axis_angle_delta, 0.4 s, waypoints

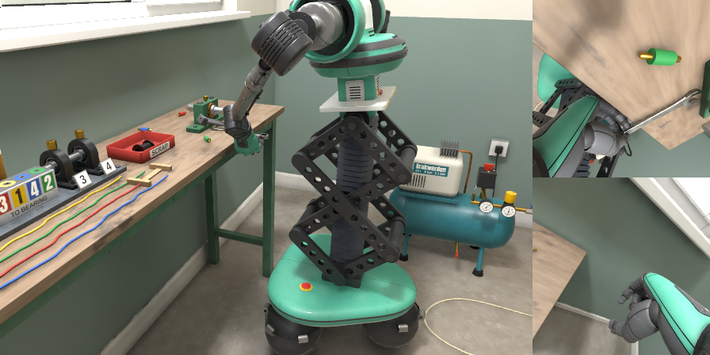R 418 -348 966, 6 -1 -100, 98 -17 6, 17, tips 15 24 125, 15 69 125, 6 44 75, -10 40 66, -21 39 60. L 281 159 806, 9 -100 0, -1 0 100, 0, tips 15 -40 124, 25 -55 126, 6 -55 125, -10 -40 58, -21 -40 53. Base. Camera -233 1350 1227, 33 -85 -40, -93 -36 1

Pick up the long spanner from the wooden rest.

right position: 0.0 0.0 0.0; gripper: 1.7; thumb: 0.0 0.0 -0.1; index: 0.0 0.0 0.0; middle: 0.0 0.0 0.0; ring: 0.0 0.0 0.0; little: 0.0 0.0 0.0
left position: 0.0 1.0 0.6; rotation: -0.38 -0.92 -0.09 0.1; thumb: 0.3 -2.4 -1.1; index: -0.4 1.4 -0.6; middle: -0.1 1.1 -0.6; ring: 0.0 -0.1 -0.2; little: 0.0 -0.1 -0.1
base: 0.0 0.0 0.0
